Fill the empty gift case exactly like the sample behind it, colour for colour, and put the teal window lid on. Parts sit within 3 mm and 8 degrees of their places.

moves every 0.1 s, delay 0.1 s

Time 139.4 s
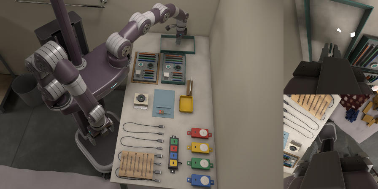C557 R456780366499600501425500434094e427664389 L569826566500600500493500400006e530729525

hold
L499498499
L499493499
L499487500
L499476499
L496470497500498500500
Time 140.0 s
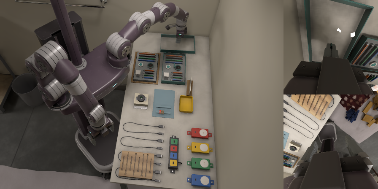C557 R457780366499600501425500434094e427664389 L569824566500600500493500400006e530727525

L490474490500491500500
L481485482500484500500
L469493472500476500500
L459497464499469500500
L454498459499466501500
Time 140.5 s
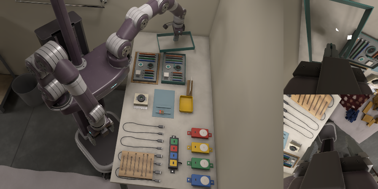C557 R456780366499600501425500434094e427664389 L559814557501600501522501402006e524705520

L452498457499465501500
L452499456499465501500
L452499456499464501500
L452499456499464501500
L452499457499465500500
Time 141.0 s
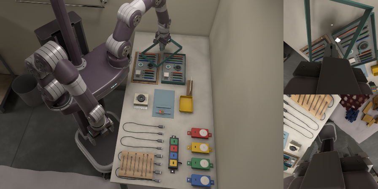C557 R456780366499600501425500434094e427664389 L536814537501600501573500432006e516694514

L455499459499466500500
L460499463499469501500e484492489
L470499473500477501500e487496490
L481500483500485501500e493498496
L491500492499492501500e500500503
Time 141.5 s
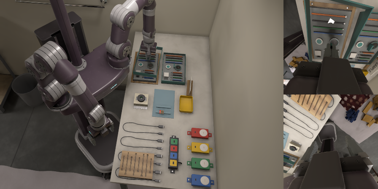C557 R456780366499600501425500434094e426665390 L513814516501600501599500485006e507688508

Re502499498 L497503497e505502508
L499510499e507509509
Re499502501 L500515500e509515512
L500513500
L499509499
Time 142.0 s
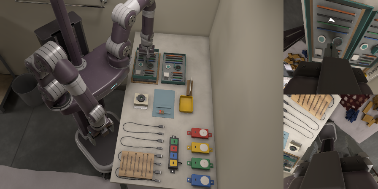C557 R456780366499600501425500434094e426665390 L512819515500600499599500490006e510693513

L499504499
hold
hold
hold
L499500500
hold
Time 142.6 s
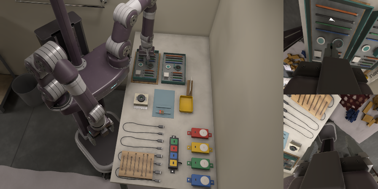C557 R456780366499600501425500434094e426665390 L512821515500600500599500490006e511694513

L499501500
L500501500
L500503499
L499504499
L499504499
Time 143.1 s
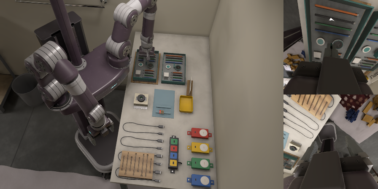C557 R456780366499600501425500434094e426665390 L512823516500600500599500490006e511696514

L499504500
L499504500
L499503500
L499501499
hold
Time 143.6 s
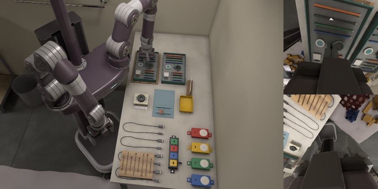C557 R456780366499600501425500434094e426665390 L512825516500600500599500490006e512698515

hold
hold
L500500499500500500515
hold
hold
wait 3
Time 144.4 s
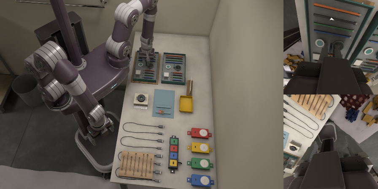C557 R456780366499600501425500434094e426665390 L512825516500600500599500490021e512698515

L499497500
L499494500
L499488499
L499479499
L500472500
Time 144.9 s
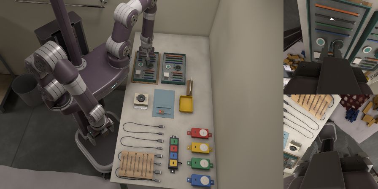C557 R456780366499600501425500434094e426665390 L512820516500600500599500490021e510693513

Re500501500 L499471499e492472490
L499476499
L500485500
L500492500500500500500
hold
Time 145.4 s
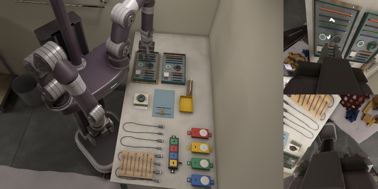C557 R456780366499600501425500434094e426665390 L512810516500600500599500490021e507684509

hold
hold
hold
hold
hold
